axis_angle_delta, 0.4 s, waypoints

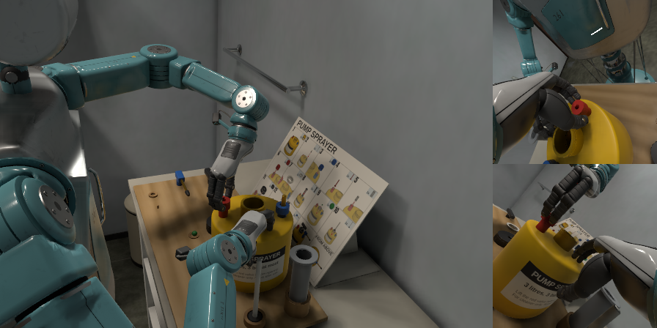R 448 -40 150, 43 34 -83, 65 52 55, 70, tips 15 4 124, 24 89 125, 6 90 125. L 408 65 205, 1 1 -100, 70 72 1, 36, tips 15 -21 124, 24 -72 125, 6 -72 125. Base. Camera 143 -644 696, 36 81 -47, 92 -39 5

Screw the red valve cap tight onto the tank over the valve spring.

right position: -0.1 -0.2 -1.0; rotation: -0.52 0.84 -0.16 1.9; gripper: 5.5; thumb: 0.0 0.0 0.0; index: 0.0 -0.1 0.0; middle: 0.0 -1.3 -0.1
left position: 0.0 -0.1 0.0; rotation: -0.01 -0.01 1.00 45.3; gripper: 3.5; thumb: 0.0 0.0 0.0; index: 0.0 0.0 0.0; middle: 0.0 0.0 0.0
base: 0.0 0.0 0.0
